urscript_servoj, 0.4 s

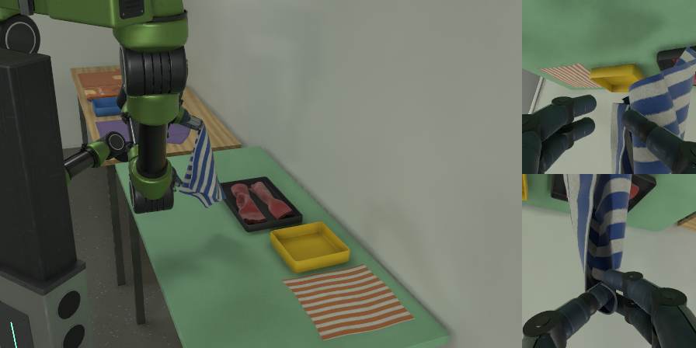R joints -48 16 106 -74 -111 -49, 558 21 413, 84 -11 -53, 13 99 0, 0, tips 0 -5 146, 12 4 148, -12 3 147. L joints -1 -13 109 34 -43 -150, 496 64 224, 23 -79 -57, 94 33 -8, 23, tips 0 20 145, 12 -20 146, -12 -20 146. Torso joints 840. Base. Camera -763 -940 1014, 79 44 -43, 50 -87 3
servoj([-0.8464, 0.2776, 1.8557, -1.2949, -1.9419, -0.8499]) # right
rq_move(255) # right
set_thumb([0.000, -0.005, 0.146]) # right
set_index([0.012, 0.004, 0.148]) # right
set_middle([-0.012, 0.003, 0.147]) # right
servoj([-0.0160, -0.2268, 1.9048, 0.5891, -0.7514, -2.6176]) # left
rq_move(209) # left
set_thumb([0.000, 0.020, 0.145]) # left
set_index([0.012, -0.020, 0.146]) # left
set_middle([-0.012, -0.020, 0.146]) # left
set_torso([0.840])
set_base([0.000, 0.000, 0.0000])

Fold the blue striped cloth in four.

set_thumb([0.000, 0.013, 0.136]) # right
set_index([0.012, -0.012, 0.140]) # right
set_middle([-0.012, -0.011, 0.140]) # right
servoj([-0.0543, -0.1810, 1.8613, 0.5725, -0.7462, -2.5964]) # left
set_thumb([0.000, 0.021, 0.145]) # left
set_index([0.012, -0.019, 0.146]) # left
set_middle([-0.012, -0.019, 0.146]) # left
set_base([0.000, 0.000, 0.0005])
